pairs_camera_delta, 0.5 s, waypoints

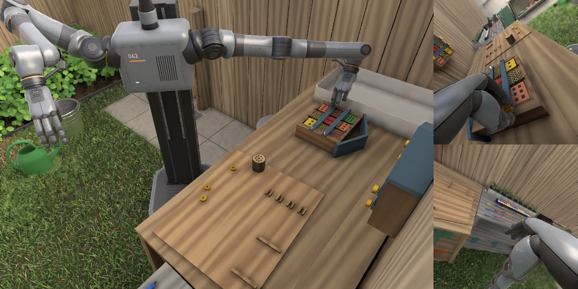R -486 -47 954, 6 73 68, 37 62 -69, 96, tips 17 -13 122, 29 106 123, 6 107 125, -18 107 121. L 546 -196 1409, 4 73 68, 51 -60 62, 16, tips 17 -30 123, 25 -62 124, 6 -63 124, -14 -43 56. Base. Camera 946, -5 -73 -68

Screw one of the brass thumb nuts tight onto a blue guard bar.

R: position x=+0 y=+0 z=+0 rotation rx=-0.2 ry=-0.3 rz=+0.3 thumb thumb_x=+0 thumb_y=+0 thumb_z=+0 | L: position x=+0 y=-1 z=-2 rotation rx=+0.1 ry=-2.0 rz=-2.4 grip=-1 thumb thumb_x=+0 thumb_y=+1 thumb_z=+0 index index_x=+0 index_y=-1 index_z=+0 middle middle_x=+0 middle_y=-1 middle_z=+0 ring ring_x=+0 ring_y=+0 ring_z=+0 | base forward=+0 left=+0 turn_left=+0.0
